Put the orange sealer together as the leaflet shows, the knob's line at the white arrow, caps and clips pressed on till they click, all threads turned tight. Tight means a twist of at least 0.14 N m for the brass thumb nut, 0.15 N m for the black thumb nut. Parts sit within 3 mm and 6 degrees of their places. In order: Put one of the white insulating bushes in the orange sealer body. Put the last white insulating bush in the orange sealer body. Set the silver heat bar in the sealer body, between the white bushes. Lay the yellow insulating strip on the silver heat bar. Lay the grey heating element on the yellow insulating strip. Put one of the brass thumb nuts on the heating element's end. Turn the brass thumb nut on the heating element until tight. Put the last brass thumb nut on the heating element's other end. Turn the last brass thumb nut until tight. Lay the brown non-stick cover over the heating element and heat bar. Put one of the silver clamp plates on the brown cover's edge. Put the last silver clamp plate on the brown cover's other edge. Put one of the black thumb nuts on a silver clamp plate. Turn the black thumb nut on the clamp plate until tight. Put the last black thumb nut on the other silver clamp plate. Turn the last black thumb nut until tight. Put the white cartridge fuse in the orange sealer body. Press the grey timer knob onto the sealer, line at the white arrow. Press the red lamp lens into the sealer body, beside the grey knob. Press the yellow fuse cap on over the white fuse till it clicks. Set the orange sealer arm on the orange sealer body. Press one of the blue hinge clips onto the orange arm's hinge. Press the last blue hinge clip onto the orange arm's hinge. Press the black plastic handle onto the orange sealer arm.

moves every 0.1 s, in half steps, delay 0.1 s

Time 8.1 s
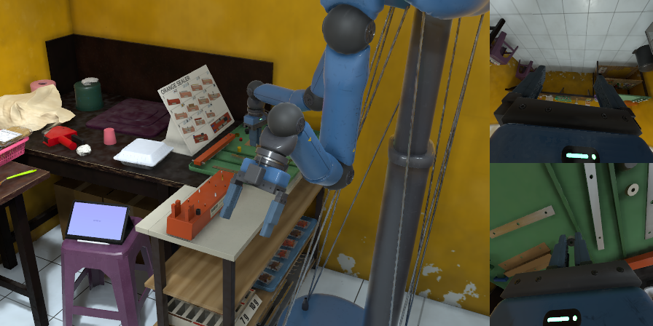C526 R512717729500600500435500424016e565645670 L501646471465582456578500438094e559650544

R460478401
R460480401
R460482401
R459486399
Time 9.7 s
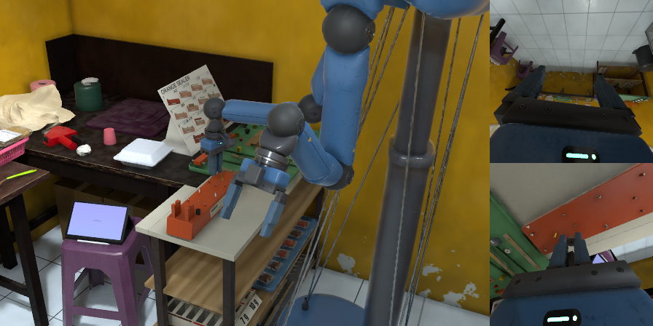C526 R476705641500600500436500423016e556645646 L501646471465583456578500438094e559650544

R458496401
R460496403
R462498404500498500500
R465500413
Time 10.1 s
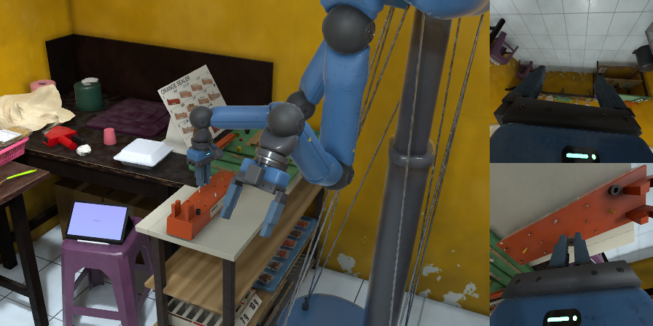C526 R467704619500600500436500423016e545640637 L501646471465583456578500438094e559650544

R470502430
R479504449
R487504469
R494506486
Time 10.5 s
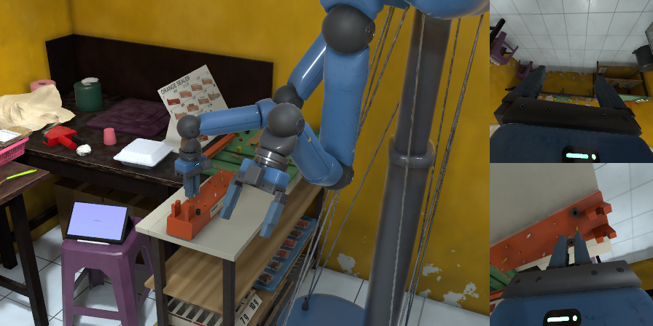C526 R461705603501600500437501423016e535633629 L501646471465583456578500438094e559650544

R499510496
R500510500
R500508500
R500506500
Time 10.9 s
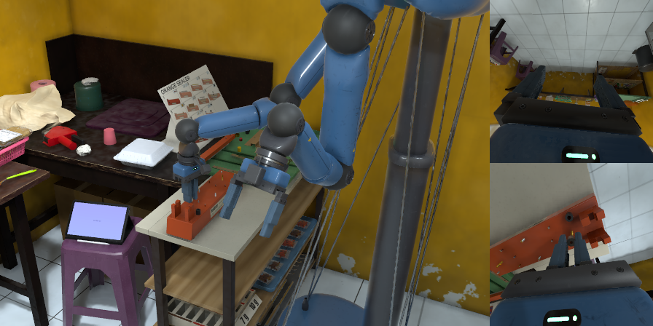C526 R460707601500600500437500423016e533631628 L501646471465583456578500438094e559650544

R500506500
hold
hold
R501500503
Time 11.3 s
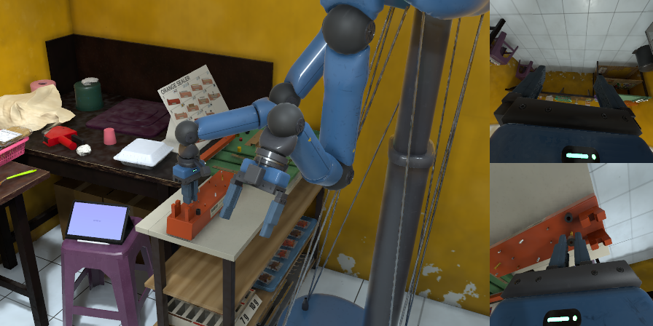C526 R460708600501600500437500423016e532631628 L501646471465583456578500438094e559650544

hold
R500500500
hold
hold
hold
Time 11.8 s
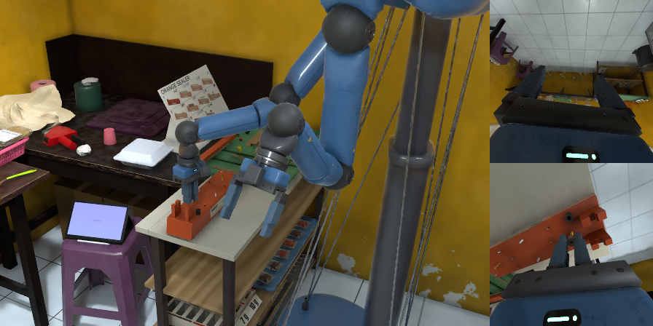C526 R460708601500600500437500423016e533631628 L501646471465583456578500438094e559650544

R501502498499500502500
R501506496499502502500
R501510496
R501510498
R502510501
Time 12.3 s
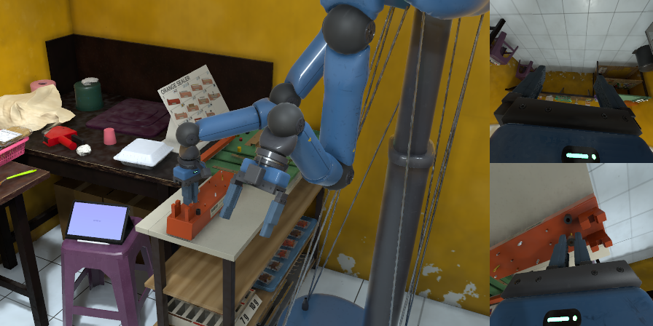C526 R460710600500600500436499423016e533631627 L501646471465583456578500438094e559650544

R500510500
R500514500
R500516500
R500514500
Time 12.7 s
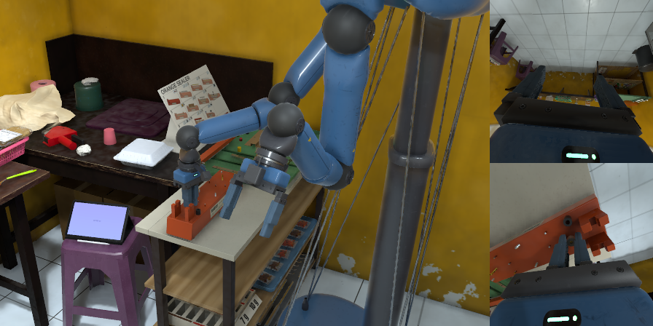C526 R460713600500600500436500423016e532630627 L501646471465583456578500438094e559650544

R500512500
R500508500
hold
hold
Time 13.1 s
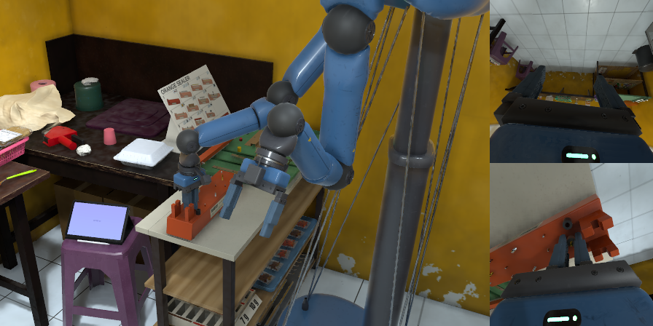C526 R460715600500600500436499423016e530629627 L501646471465583456578500438094e559650544

R502500501500500500510
R502500501500500500508
hold
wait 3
R499480502
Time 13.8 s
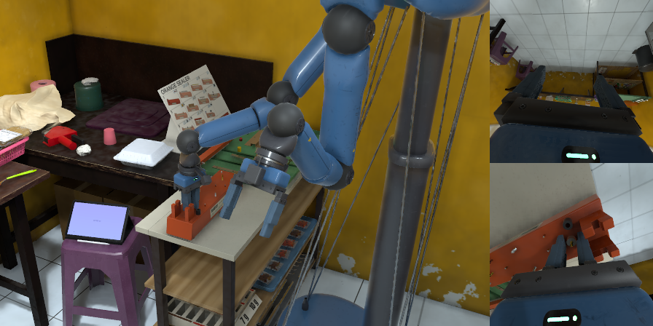C526 R460715600500600500436499423024e531629627 L501646471465583456578500438094e559650544

R503458509500502500500
R514452534500510500500
R529458562500520500500
R537472581500524500500
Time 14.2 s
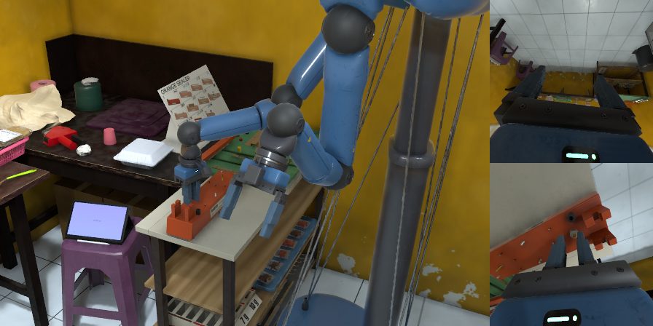C526 R461708603499600500433499425024e536634630 L501646471465583456578500438094e559650544

R542486591500528500506
R544496594501530498500
R541502595501528498500
R542506593500528500500
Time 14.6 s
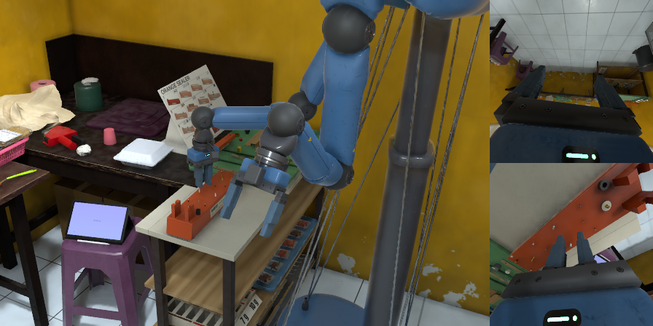C526 R470704622499600499420499441024e549642639 L501646471465583456578500438094e559650544

R542508591502530501500
R542510591503528499500
R542512593501528498500
R542514593500528500500
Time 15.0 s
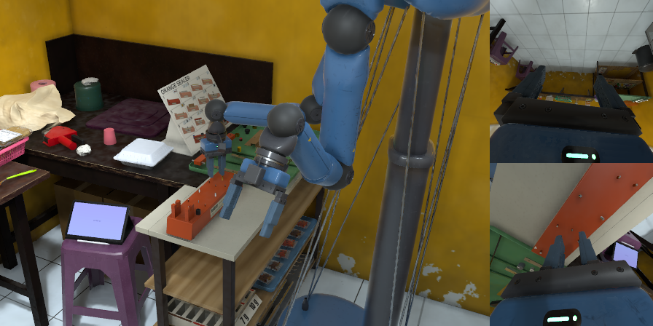C526 R479706643499600500409499459030e560647646 L501646471465583456578500438094e559650544

R540516591502528501500
R540518591503528499500
R540518591501528498500
R541518589500528500500
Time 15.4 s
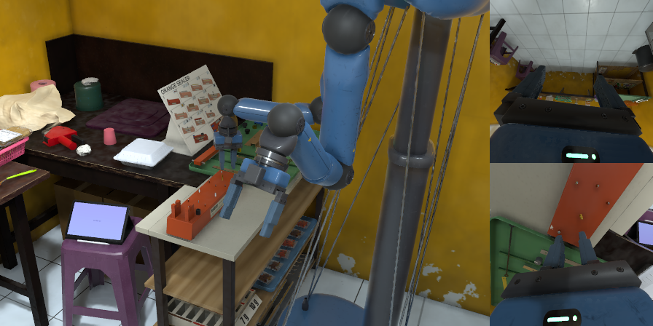C526 R488709663499600500402499480030e568648650 L501646471465583456578500438094e559650544

R541520589502528501500
R539522588502526501500
R538524586501526498500
R534522576503524499500
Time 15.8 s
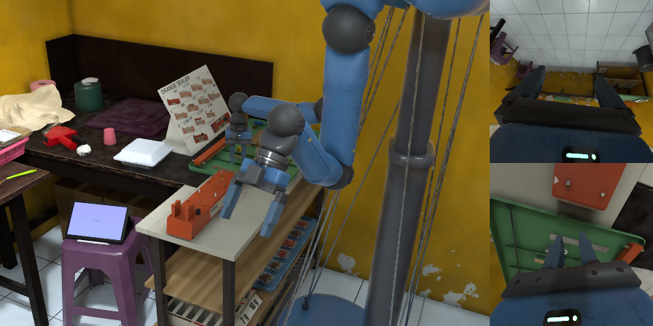C526 R497714683499600499400499502030e572649653 L501646471465583456578500438094e559650544

R527518561502518501500
R518516542502512501500
R512514527500508500500
R506512514500504500500
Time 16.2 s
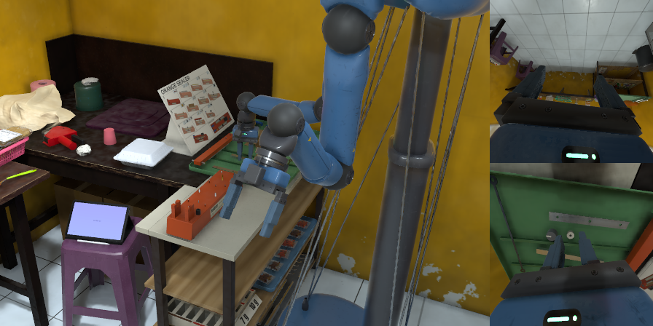C526 R504719697499600500401499516030e572649655 L501646471465583456578500438094e559650544

R501510504
R498508499
R501506498
R501504498
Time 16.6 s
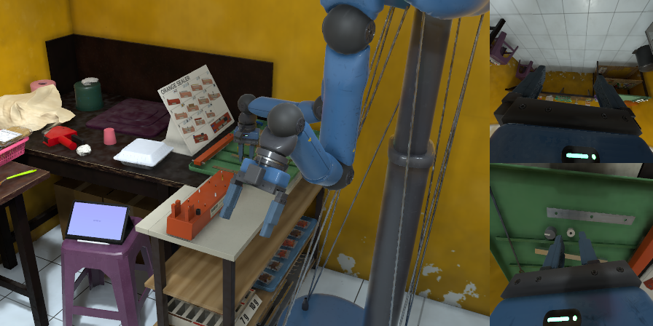C526 R504721699499600500402499518030e571649656 L501646471465583456578500438094e559650544

R500504500
hold
hold
R500500500
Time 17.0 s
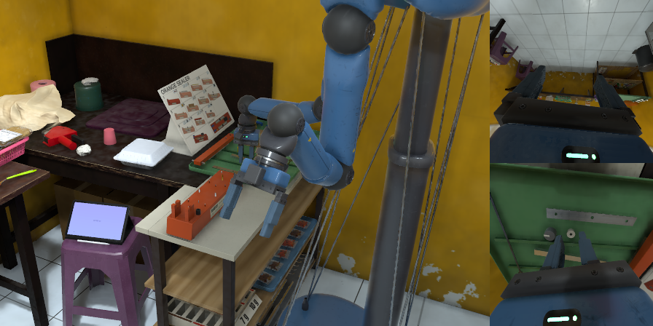C526 R504722699499600500402499518030e571649656 L501646471465583456578500438094e559650544

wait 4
R502518501
R502536501501500498500
R502536501
R500528500
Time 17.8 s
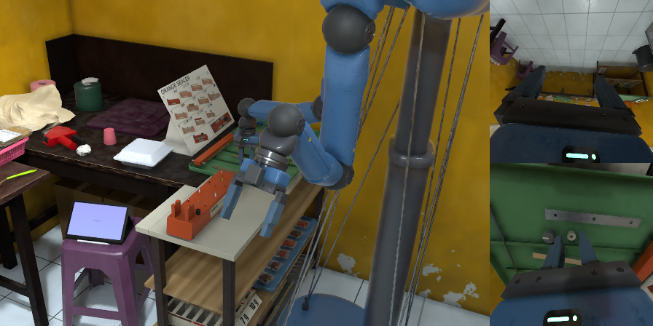C526 R505726699500600500402500518030e570648657 L501646471465583456578500438094e559650544

R500514500
hold
hold
R500500500500500500470
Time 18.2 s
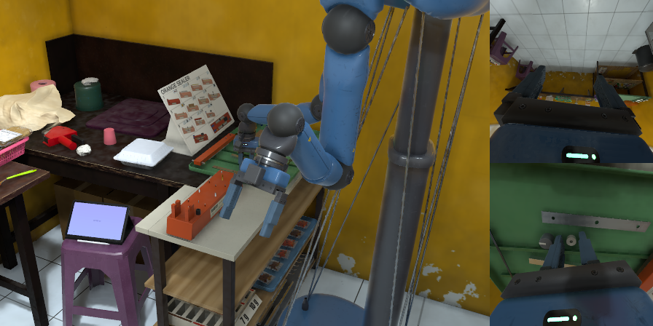C526 R505730699500600500402500518030e569648657 L501646471465583456578500438094e559650544

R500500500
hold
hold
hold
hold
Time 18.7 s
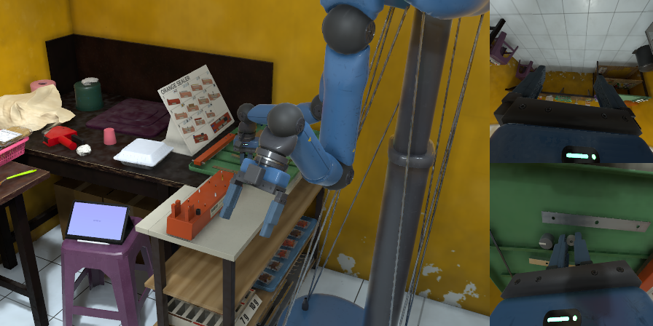C526 R505730699500600500402500518016e569648657 L501646471465583456578500438094e559650544

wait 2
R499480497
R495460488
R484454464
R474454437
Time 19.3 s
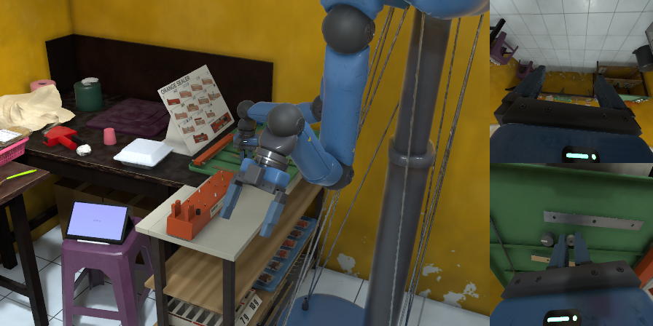C526 R504725698500600500402500518016e570649656 L501646471465583456578500438094e559650544

R466458422
R462462414
R461464412
R460466414
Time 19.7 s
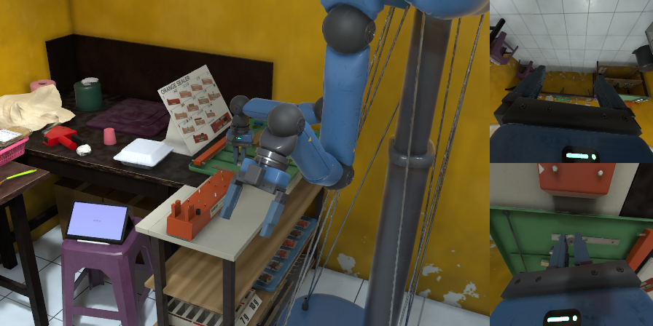C526 R497716681500600501402500518016e571649653 L501646471465583456578500438094e559650544

R462468414
R462470414
R467474424
R473478439
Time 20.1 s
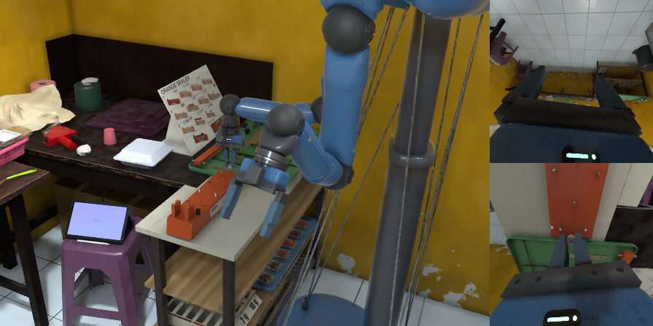C526 R489709662500600501402500518016e567648650 L501646471465582456578500438094e559650544

R479484455499498502500
R486492470
R494500486
R499508497498500499500
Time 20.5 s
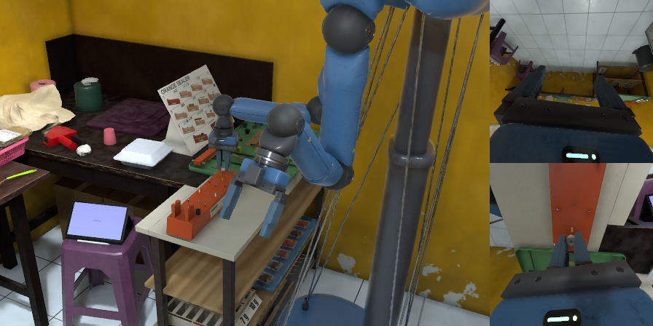C526 R484705652500600501401500517016e564648648 L501646471465583456578500438094e559650544

R500510500
R500508500
R500506500
R500504500
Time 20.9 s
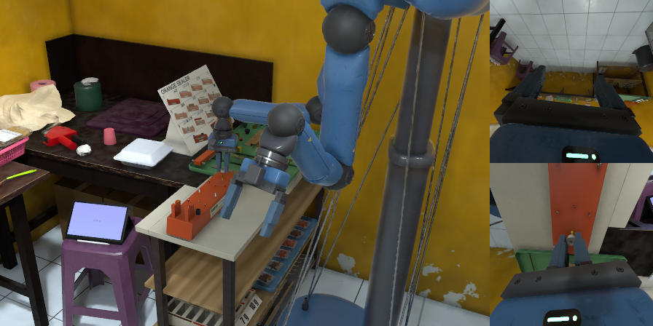C526 R484707651500600500401500517016e564648648 L501646471465583456578500438094e559650544

R500502500
R500502500
hold
hold
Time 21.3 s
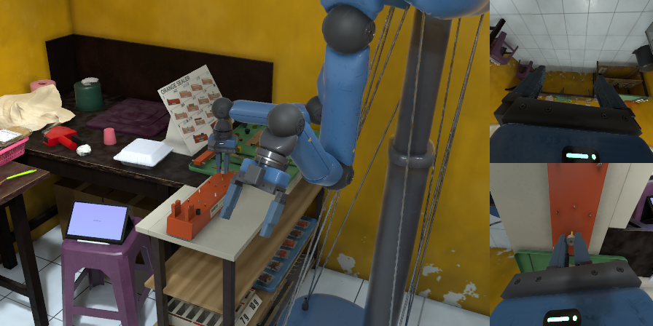C526 R484708651500600500401500517016e564648648 L501646471465583456578500438094e559650544

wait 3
R499504502
R497510501
R498510499
R500510500
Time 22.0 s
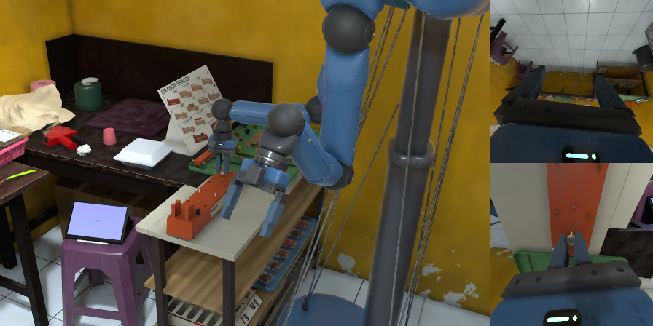C526 R483709651500600500401500517016e563647648 L501646471465583456578500438094e559650544

R500510500
R500512500
R500514500
R502514501
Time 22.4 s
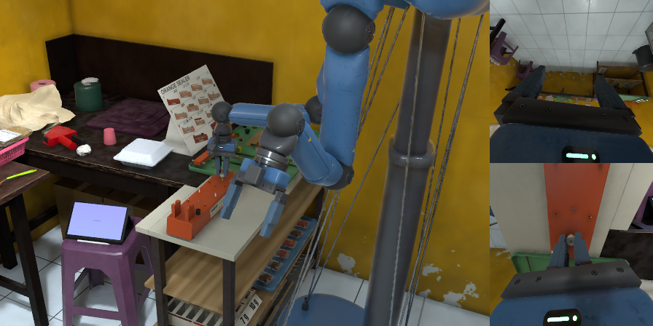C526 R483712651500600500401500517016e563647648 L501646471465583456578500438094e559650544

R500514500
R500514500
R500508500
hold
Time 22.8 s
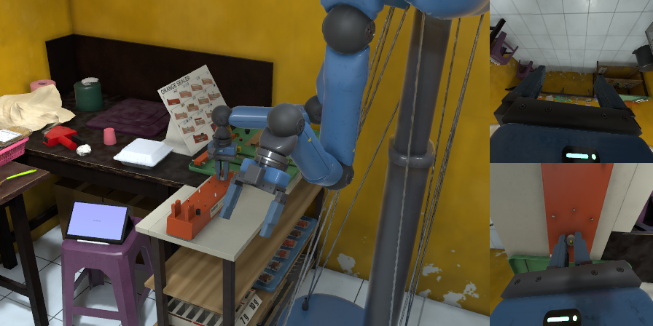C526 R483715651500600500401500517016e563647648 L501646471465583456578500438094e559650544

hold
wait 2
R500500500500500500510
R500500500500500500508
hold
